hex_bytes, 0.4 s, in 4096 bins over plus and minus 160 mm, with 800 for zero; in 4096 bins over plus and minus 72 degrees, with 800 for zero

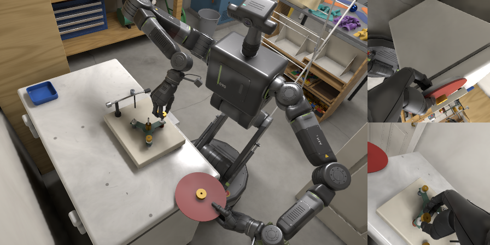R -1 782 720, 1 100 0, -66 1 -75, 17, tips 15 30 124, 24 62 126, 6 62 125, -10 43 56, -22 42 51. L 203 900 386, -75 -24 62, 18 -97 -15, 10, tips 15 -35 124, 24 -60 125, 6 -60 125, -10 -43 56, -22 -41 51. Base. Camera 1756, 8 75 65, 99 -10 0

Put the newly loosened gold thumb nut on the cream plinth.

8C47B47FB7FB803CF1FBE80680D8007FB7F07F77FF7F37FB8008008008008008008008007F9800800800FFF800800800800800800800800800800800800800800800800800800
